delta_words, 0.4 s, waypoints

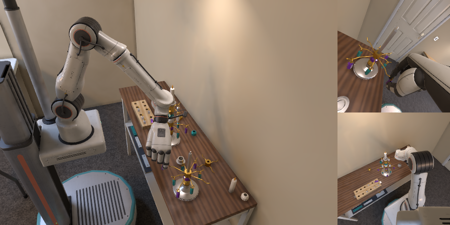R -2 825 697, -7 99 -10, 3 -9 -100, 0, tips 29 52 176, 30 84 178, 8 57 91, -14 54 84, -30 54 77. Base. Camera 945, 2 60 80, 100 -3 0

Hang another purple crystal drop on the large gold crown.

R right 11 down 5 near 5 ccw 1t500503499i500498499m499500500r500500499l501500501 B500500500
